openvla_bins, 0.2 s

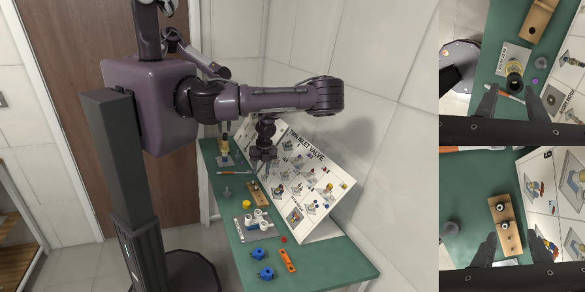R 186 111 991, 0 87 49, 100 -4 7, 45. L 27 -87 1173, 0 87 50, 91 -21 36, 39. Base. Camera 701, 0 -87 -49

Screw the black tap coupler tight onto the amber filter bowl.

128 128 128 128 128 128 105 107 123 112 127 128 127 90 128 128 128
